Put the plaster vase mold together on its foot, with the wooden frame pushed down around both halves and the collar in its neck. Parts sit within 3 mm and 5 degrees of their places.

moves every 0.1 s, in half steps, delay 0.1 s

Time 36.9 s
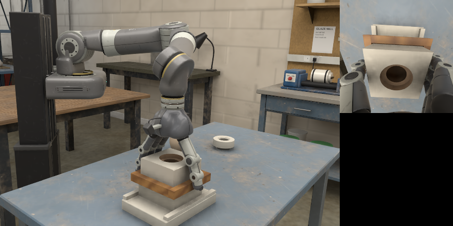C513 R504591455500600499424501565152t500410676i530588679m500588678r470588679e505505553

R500488500i500502500m500502500r500502500
R500470500
R499454501
R500438503i500501500
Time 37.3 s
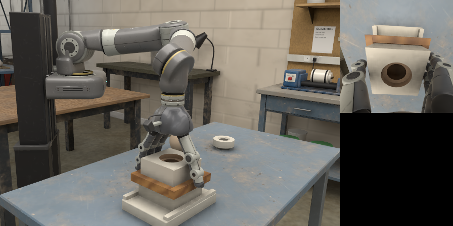C513 R504587455500600499424501565152t500408676i530590679m500591678r470590679e505501554

R501430504i500501499r500500499
R510436518
R519448541t500504500i500496500m500496500r500497500
R532462570500496500500t500512500i500488500m500488500r500488500e503480571
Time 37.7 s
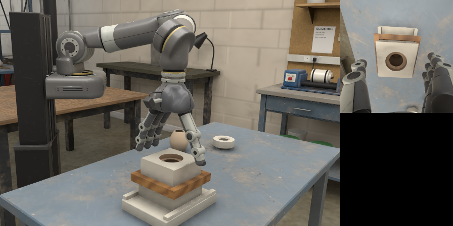C513 R506573459501600499424501565152t500408676i530590678m500590678r470589678e504492559

R540472593500490500500e504486590
R546486607501484501500t500510499i500490499m500490499r500490499
R548494611501480501500t500508499i500490499m500490499r500490499
R549500613501478501500t500507500i500489500m500489500r500489500
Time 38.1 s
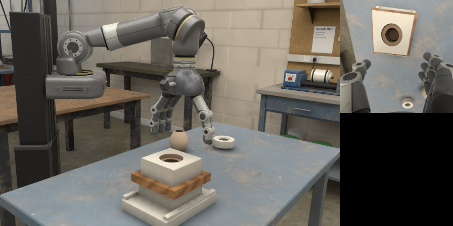C513 R515568480501600499419502558132t500421676i530576678m500576678r470576678e504489581

R551504614501476501500t500506500i500490500m500490500r500495500
R551508614501476501500t500507500i500495500m500495500r500495500
R549510613501476501500t500507500i500497500m500497500r500496500e475504588
R549514613501474501500t500499500i500498500r500497500e474508581
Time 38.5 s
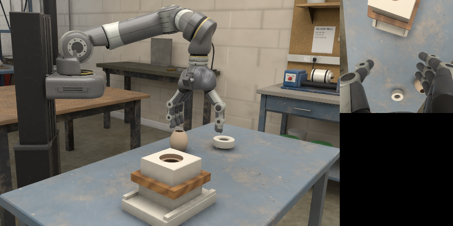C513 R527569508501600499409501540112t500430676i530565678m500565678r470566678e499488603

R549516613501474501500t500506501i500493500m500493500r500494500e470508579
R549516613503476500500t500503499i500499500m500499500r500499500e468508572
R549518613503476500500t500507500i500498500m500497500r500497500e467510568
R548520611501476501500t500501499i500503500m500503500r500502500e468514561
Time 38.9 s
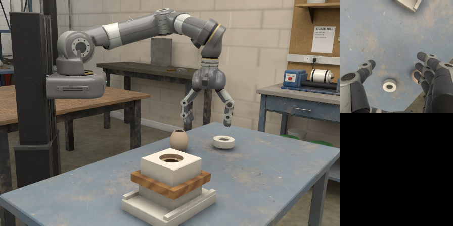C513 R537572530500600499403501524106t500433676i530562678m500562678r470563678e492491620

R548524611501476501500m500502500
R549526610501476499500
R548530608501476499500
R543534604501478501500
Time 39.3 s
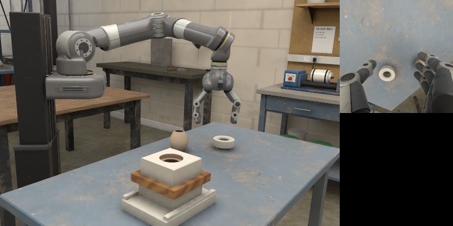C513 R549579558500600499400500503107t500434676i530564678m500564678r470564678e485495632

R542536597500482500500
R538540582501488499500e483536528
R527540563501494499500e493540518
R519536541
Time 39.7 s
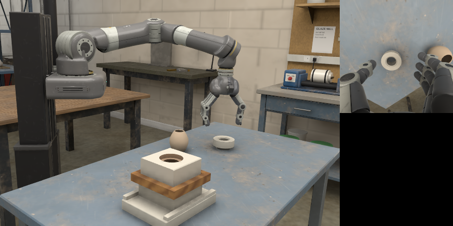C513 R557587577499600499400499494107t500433676i530564678m500564678r470564678e481503638

R510532521
R504522510
R501510504
hold
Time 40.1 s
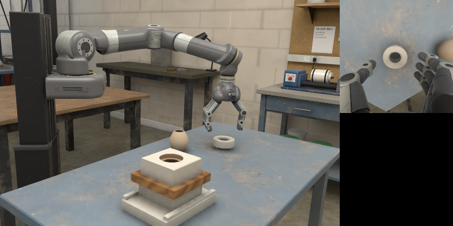C513 R559592580500600500400500493107t500433676i530564678m500564678r470564678e481506639

hold
hold
R500504500
R501510499
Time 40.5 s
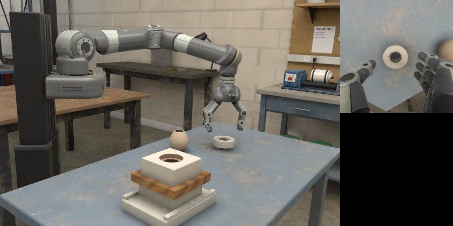C513 R559593580500600500400500493107t500433676i530564678m500564678r470564678e481506639

R501524499
R501538499
R500546500
R500546500t500505500i500496500m500496500r500496500
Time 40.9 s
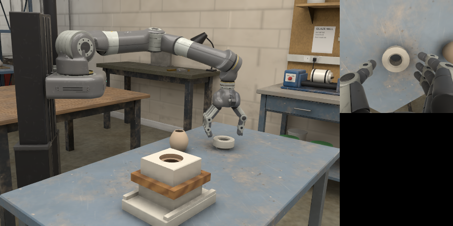C513 R559600580500600500400500493107t500433676i530564678m500564678r470564678e482511638

R500538500t500513500i500488500m500488500r500488500
R500526500i500488500r500488500
R500516500i500488500m500488500r500488500
R499508499t500505500i500488500m500488500r500488500
